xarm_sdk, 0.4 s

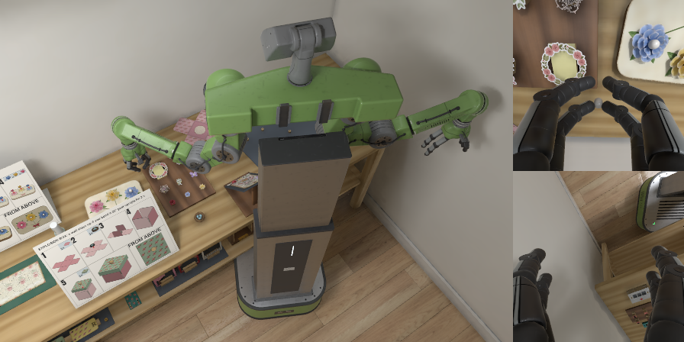R 79 -609 273, 0 0 -100, 0 100 0, 126, tips 18 -74 147, 18 74 147, -18 74 147, -18 -74 147. L 254 579 94, 1 -1 -100, -43 90 -1, 8, tips 18 12 146, 18 -12 146, -18 -12 147, -18 12 147. Base. Camera -792 218 1602, 54 -7 -84, -12 -99 0
right.set_servo_cartesian([78.9, -608.8, 273.0, -179.8, 0.1, -180.0])
right.set_gripper_position(850)
right.move_thumb(18.4, -73.8, 146.7)
right.move_index(18.4, 73.7, 146.7)
right.move_middle(-18.4, 73.7, 146.7)
right.move_ring(-18.4, -73.7, 146.7)
left.set_servo_cartesian([253.7, 578.9, 93.6, -179.3, 0.2, -154.7])
left.set_gripper_position(53)
left.move_thumb(18.4, 11.9, 146.4)
left.move_index(18.4, -11.9, 146.2)
left.move_middle(-18.4, -12.0, 146.5)
left.move_ring(-18.4, 12.4, 146.5)
base.move(0.0, 0.0, 0.0)

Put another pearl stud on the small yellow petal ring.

right.set_servo_cartesian([78.8, -608.4, 273.3, -179.8, 0.1, -180.0])
right.move_middle(-18.4, 73.6, 146.7)
left.set_servo_cartesian([182.7, 655.7, 89.4, -179.7, 0.1, -154.7])
left.set_gripper_position(52)
left.move_thumb(18.4, 12.5, 146.0)
left.move_index(18.4, -11.9, 146.4)
left.move_middle(-18.4, -9.9, 145.7)
left.move_ring(-18.4, 10.1, 145.0)
base.move(-0.2, 0.0, 0.0)
